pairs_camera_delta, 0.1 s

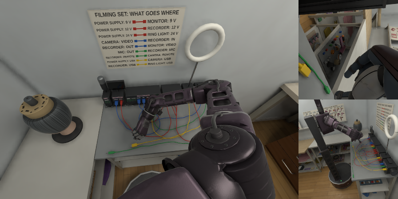R -72 180 609, -66 51 55, 5 76 -64, 15, tips 13 20 104, 13 59 106, 5 37 62, -8 34 55, -18 33 50. Base. Head -35 52. Camera 702, 0 -61 -79

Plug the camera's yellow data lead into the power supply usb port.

position x=+5 y=+14 z=-5 rotation rx=+0.9 ry=-5.3 rz=-9.2 grip=-1 thumb thumb_x=+1 thumb_y=-1 thumb_z=+0 index index_x=+0 index_y=-1 index_z=+0 middle middle_x=+0 middle_y=+0 middle_z=+0 ring ring_x=+0 ring_y=+0 ring_z=+0 little little_x=+0 little_y=+0 little_z=-1 | base forward=+0 left=+0 turn_left=+0.0 | head pan=-0.1 tilt=+0.0
